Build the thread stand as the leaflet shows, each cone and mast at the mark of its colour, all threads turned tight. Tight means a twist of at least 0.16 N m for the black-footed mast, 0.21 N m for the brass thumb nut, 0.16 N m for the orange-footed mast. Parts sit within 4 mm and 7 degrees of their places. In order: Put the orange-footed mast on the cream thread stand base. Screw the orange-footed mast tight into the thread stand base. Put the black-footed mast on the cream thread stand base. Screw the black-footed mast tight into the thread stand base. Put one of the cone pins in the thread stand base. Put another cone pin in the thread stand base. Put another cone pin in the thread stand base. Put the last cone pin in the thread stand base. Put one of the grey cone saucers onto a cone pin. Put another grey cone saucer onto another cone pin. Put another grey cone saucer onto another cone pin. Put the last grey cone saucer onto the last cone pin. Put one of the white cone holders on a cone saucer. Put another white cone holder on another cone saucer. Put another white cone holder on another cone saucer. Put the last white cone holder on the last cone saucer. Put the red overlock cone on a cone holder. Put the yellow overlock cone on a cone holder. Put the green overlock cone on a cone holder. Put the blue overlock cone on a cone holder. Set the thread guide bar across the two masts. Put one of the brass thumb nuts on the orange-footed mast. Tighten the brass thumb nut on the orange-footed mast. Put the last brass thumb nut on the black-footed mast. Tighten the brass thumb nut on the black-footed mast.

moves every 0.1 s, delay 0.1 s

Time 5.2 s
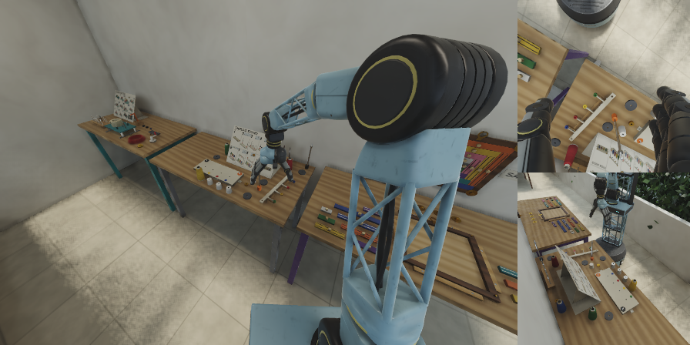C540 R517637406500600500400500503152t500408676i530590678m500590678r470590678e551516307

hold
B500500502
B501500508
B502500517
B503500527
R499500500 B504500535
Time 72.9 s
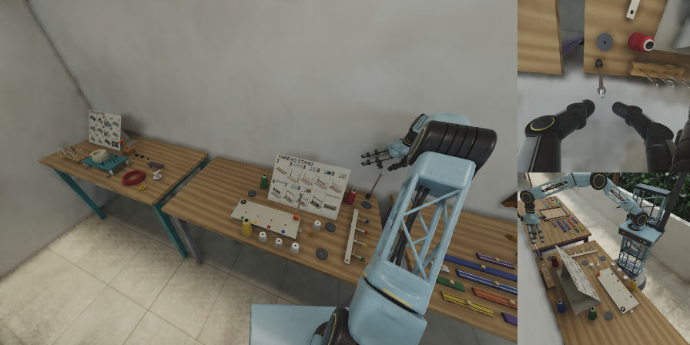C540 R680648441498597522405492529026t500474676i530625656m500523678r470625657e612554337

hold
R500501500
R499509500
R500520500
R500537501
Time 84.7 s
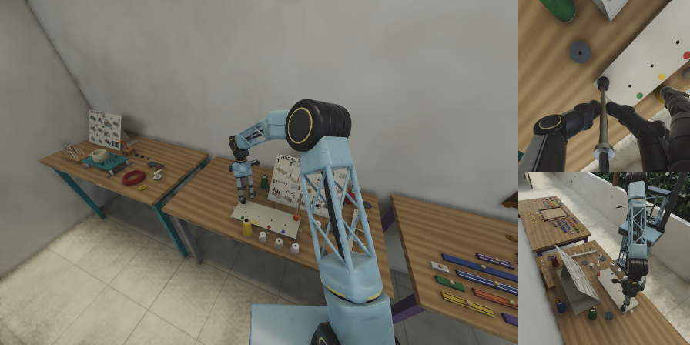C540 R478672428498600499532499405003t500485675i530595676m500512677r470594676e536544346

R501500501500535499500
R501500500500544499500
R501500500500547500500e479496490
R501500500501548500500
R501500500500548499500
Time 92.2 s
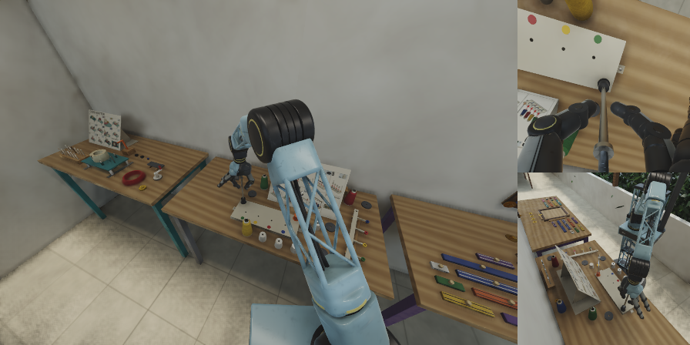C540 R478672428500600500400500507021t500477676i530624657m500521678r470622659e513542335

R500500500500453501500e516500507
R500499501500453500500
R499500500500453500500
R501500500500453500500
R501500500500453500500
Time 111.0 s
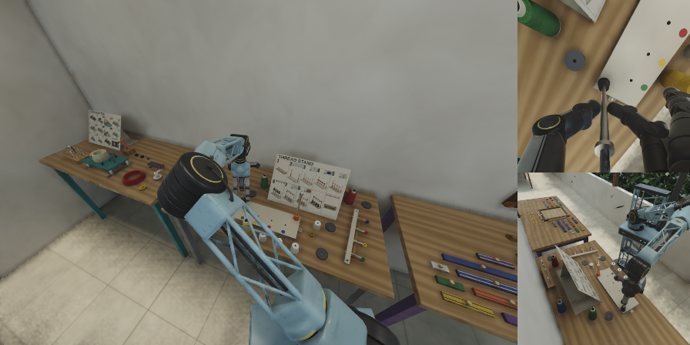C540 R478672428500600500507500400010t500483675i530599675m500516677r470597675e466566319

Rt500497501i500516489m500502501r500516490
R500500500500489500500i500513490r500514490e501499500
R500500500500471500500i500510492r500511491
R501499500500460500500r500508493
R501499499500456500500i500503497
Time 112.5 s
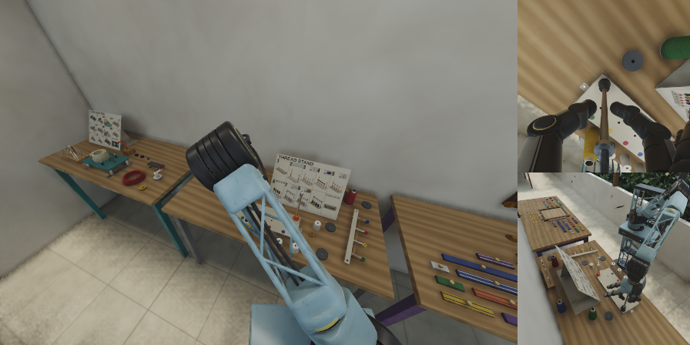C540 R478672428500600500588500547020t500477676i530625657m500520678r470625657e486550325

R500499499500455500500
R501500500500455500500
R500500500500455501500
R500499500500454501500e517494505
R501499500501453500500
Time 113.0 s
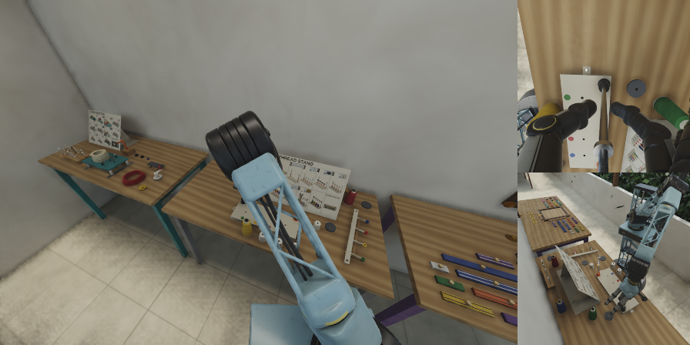C540 R478672428500600499522501598020t500477676i530625657m500520678r470625657e496546329

R500500500501453500500
R501499500500453500500
R501500500500453500500
R500500500500452500500
R500499500500452500500e516497507
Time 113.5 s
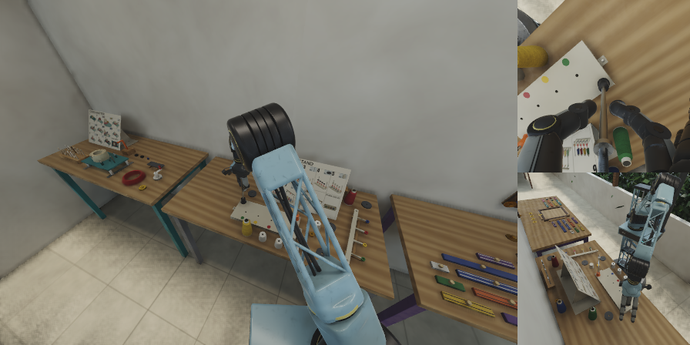C540 R478672428500600500444500583020t500477676i530625657m500520678r470625657e504543331

R501499500500453500500
R500500499500453500500
R501500500500453500500
R501500500500453501500
R500500500500453501500e516500508
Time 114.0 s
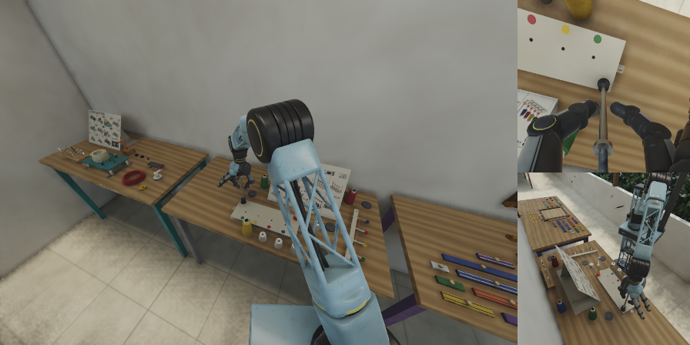C540 R478672428500600500400500507020t500477676i530625657m500520678r470625657e514542335

R500500500500453500500
R499500500500453500500
R501500500500453500500
R501499500500452500500
R500500500500452500500
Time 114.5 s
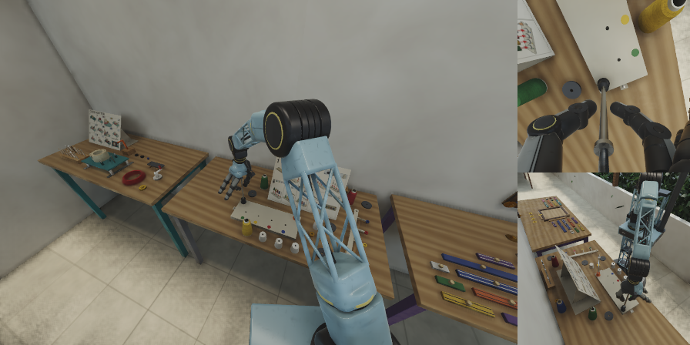C540 R478672428500600500432500426020t500477676i530625657m500520678r470625657e523542340

R500500500500453500500
R501500500500453500500e515502507
R500500500500453500500
R500500500500461500500
R501500500500479501500
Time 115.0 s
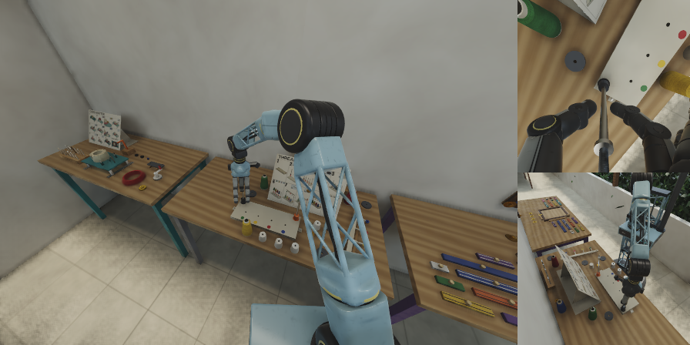C540 R478672428500600500516500401020t500477676i530625657m500520678r470625657e532543344

hold
R499499500500500500500
hold
hold
R501501499
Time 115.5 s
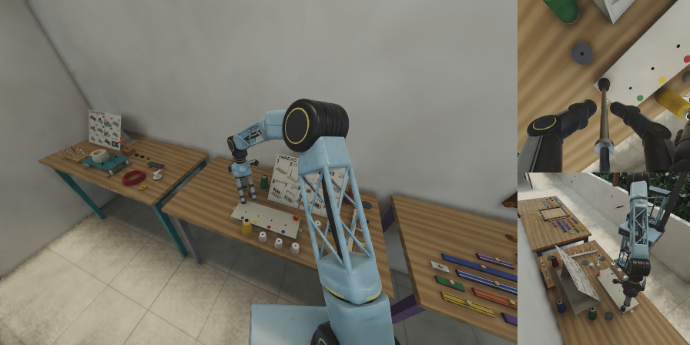C540 R478672428500600500534500406020t500477676i530625657m500520678r470625657e535544345

Rt500502500m500498500
R500501500t500505500m500495500
Rt500505500
Rt500505500m500495500
Rt500505500m500495500
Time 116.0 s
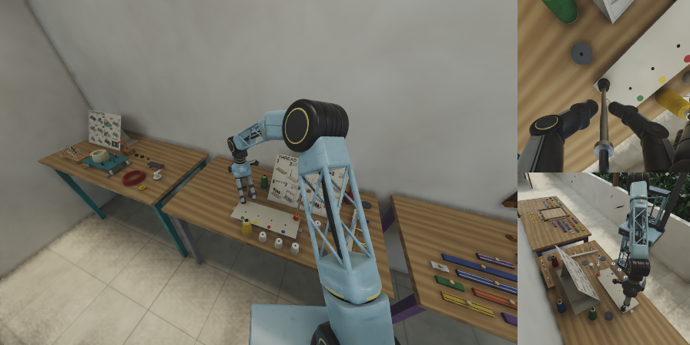C540 R478672428500600500534500406013t500480676i530625657m500517678r470625657e534544345

Rt500505500m500495500
Rt500505500m500500499
Rt500509496i500497503m500485493r500498501
Rt500518491i500493506m500471485r500495504
Rt500525486i500493506m500460476r500493506
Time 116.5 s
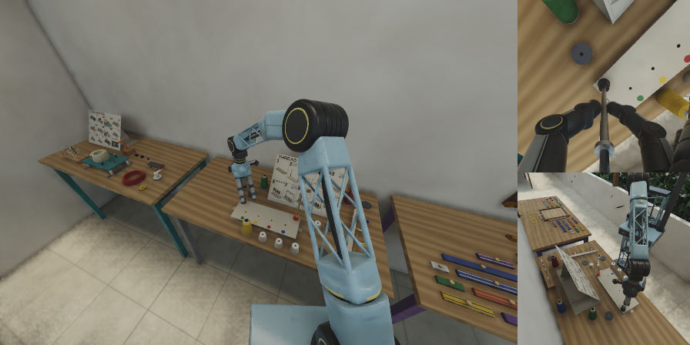C540 R478672428500600500534500406004t500486676i530622659m500513678r470622659e534544345

R500499500500502500500i500492506m500461477r500492506
R500499500500511500500t500525487i500492506r500492506
R500499500500523500500i500492506r500492506
R500499499500535500500i500492505r500492505
R500499500500543500500i500492505r500492505
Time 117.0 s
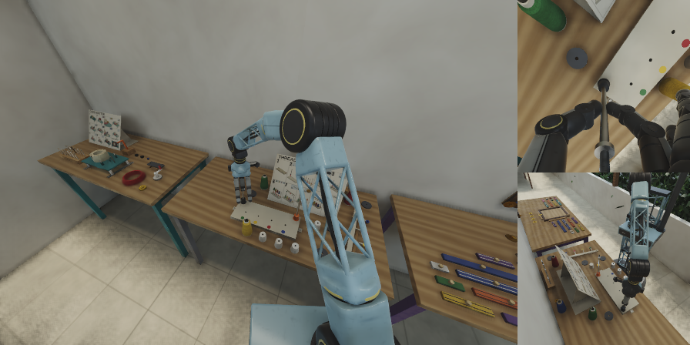C540 R478673428500600500511500401003t500486675i530611668m500513677r470612667e533544345

R500499500500546500500i500492505r500492505e481496490
R500499500500547500500i500492505r500492505
R500499500500547500500i500493504r500492504
R500499500500547500500
R500499500500547499500
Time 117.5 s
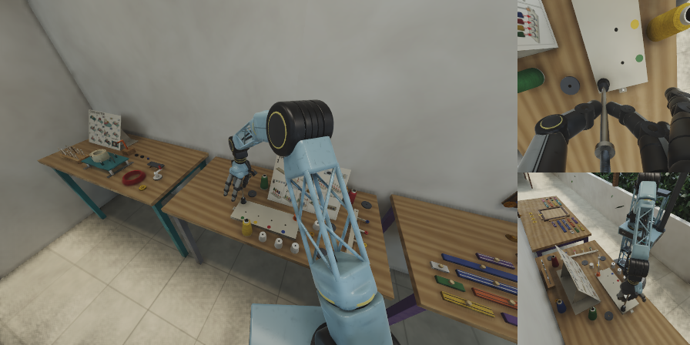C540 R478673428499600500424499435003t500486675i530599675m500512677r470598675e522542339

R500499500500547499500i500498500r500496501
R500499500500547500500e480499490
R500499500500547500500i500498501r500498501
R499499500500547499500i500498501
R500499500500547499500
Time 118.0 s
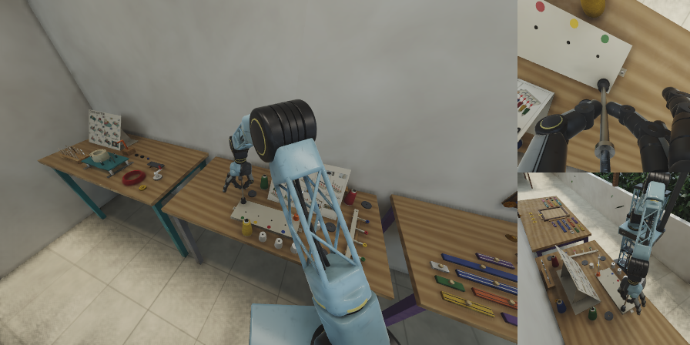C540 R478673428500600500400500509003t500486675i530597675m500512677r470595676e514542336

R500499500500547500500
R500499500500547500500
R500499500500547500500e480504492
R500499500500547499500
R500499500500547499500
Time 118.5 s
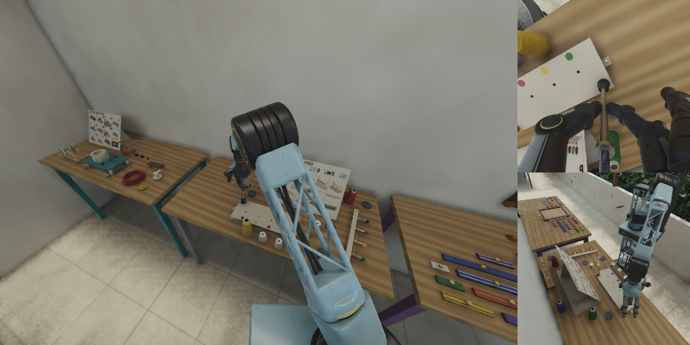C540 R478672428499600500445500583003t500486675i530595676m500512677r470595676e505543332

R500499500500547500500
R500499500500547500500
R500499500499547500500e480507493
R500499500499547500500
R500499500500547500500
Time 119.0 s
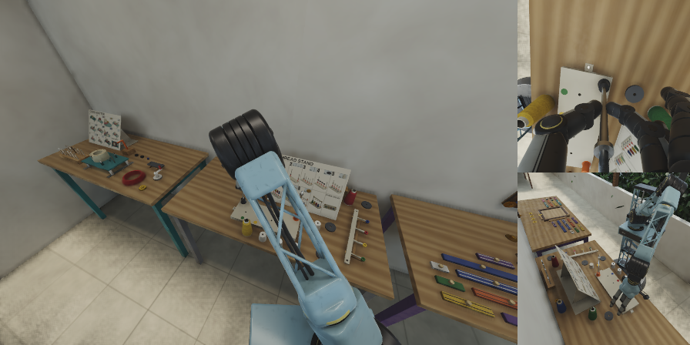C540 R478673428500600500530500595003t500486675i530595676m500512677r470595676e495546328

R500499500500547500500
R500499500500547500500
R500499500499547500500e480511493
R500499500499546500500
R500499500500545500500
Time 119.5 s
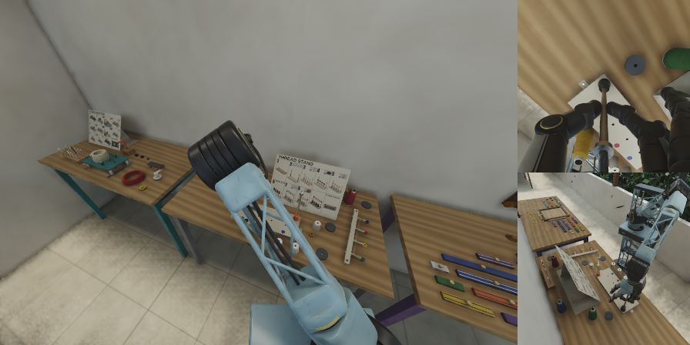C540 R478673428500600500593501536003t500486675i530595676m500512677r470595676e485551324

R500499500500545500500
R500499499499545500500
R500499500499545500500e482514494
R500499500500545500500
R500499500500545500500
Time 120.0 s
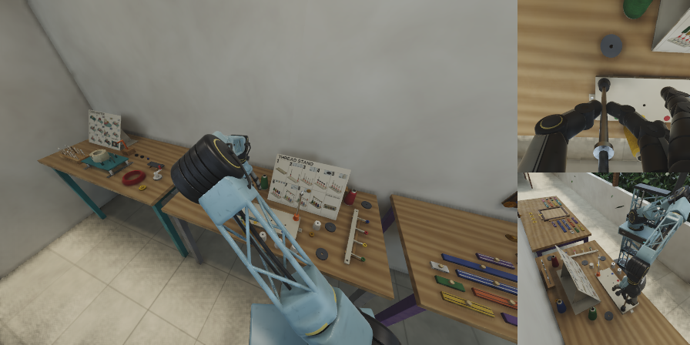C540 R478673428500600500584500446003t500486675i530595676m500512677r470595676e474559321

R500499500500545500500
R500499500499545500500e485515496
R499499499499544500500
R500499500500537500500
R501499500500528500500
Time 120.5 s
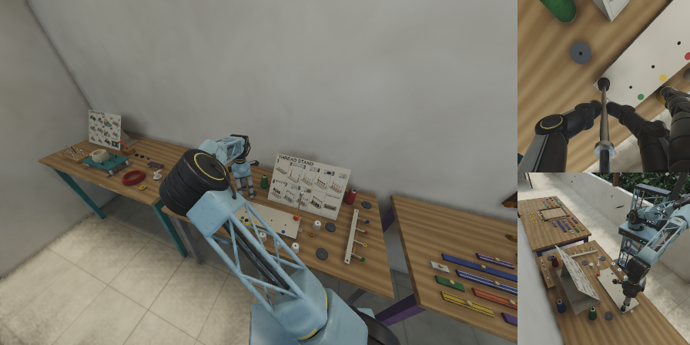C540 R478672428500600500526500403003t500486675i530595676m500512677r470595676e468565319

R501499500500515500500
R502499500500505500500t500522488i500499500m500466481r500499500
Rt500524487m500464479
Rt500525487m500462478
Rt500518491m500472486
Rt500505498m500491497
Rt500499500m500500501
Rm500501500
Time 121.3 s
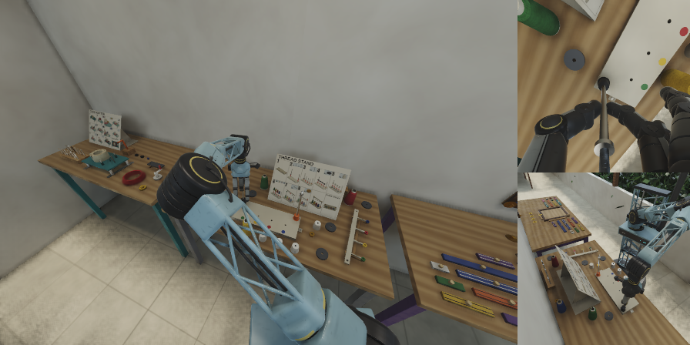C540 R478672428499600500507500400004t500486675i530594676m500512678r470593676e466567319

Rt500500499
Rt500500499m500500499
Rt500497499m500502499
Rt500492500i500512494m500507499r500512494
R500500500t500487500i500520489m500512499r500520489
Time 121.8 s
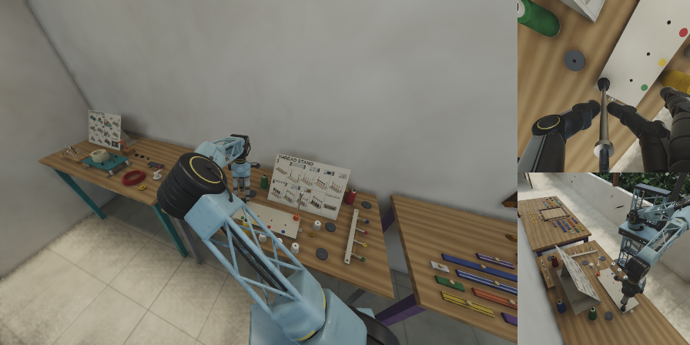C540 R478672428499600500507500400010t500482675i530594676m500516678r470594676e466567319

Rt500488501m500513501
Rt500491500i500515490r500515490
Rt500495500i500512491r500511492
Ri500510492r500509493
Rr500507495
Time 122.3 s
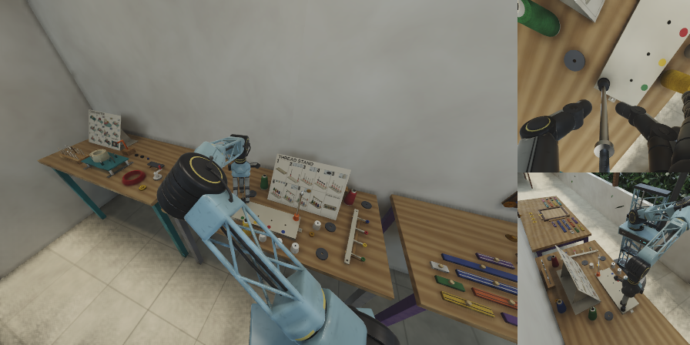C540 R478672428499600500507500400037t500469676i530620661m500529678r470619662e466567319

R500500500500497500500i500503497r500505496
R501500500500486500500
R501500500500473500500i500501499e505494501
R500499500500464500500r500502498
R499500499500459500500
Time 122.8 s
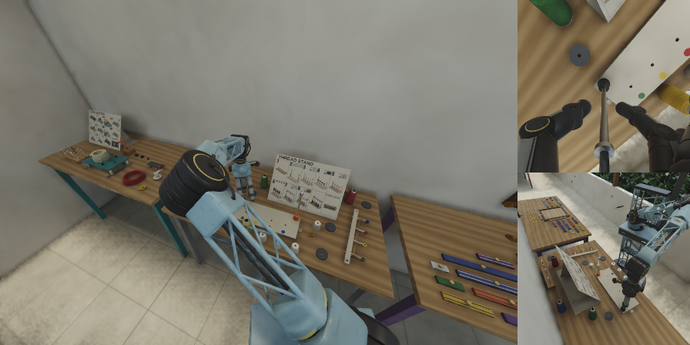C540 R478673428500600500534500406038t500468676i530624657m500529678r470622659e467565319

R500499500501456500500
R501499500501455500500
R500499500500455500500e515487504
R501500500500455500500
R500499500500455501500
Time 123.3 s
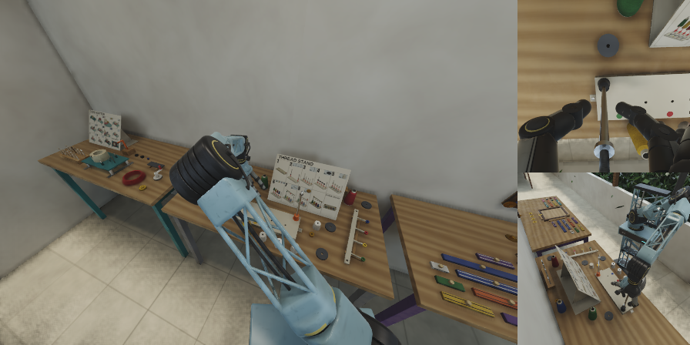C540 R478673428500600500596500471038t500468676i530624657m500529678r470622659e477557322

R500499499500459501500e514490504
R500499500500466500500
R500501501495480498500
R500500502488493495500
R499502503482499492500e504531535
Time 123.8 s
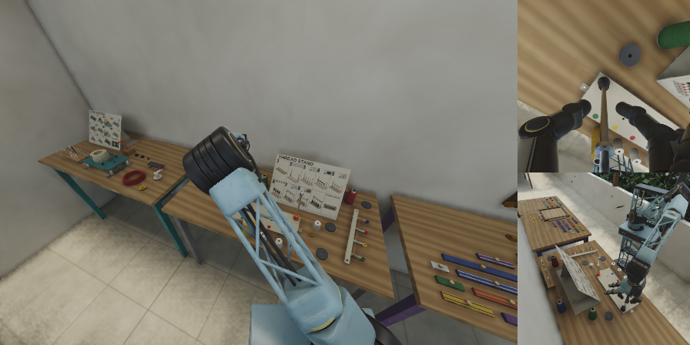C540 R478672428502600495598499521038t500468676i530624657m500529678r470623659e481555325

R498503504479501491500
R501502505478503490500
R500503504478503491500
R499504503479502491500
R501510502483502493500
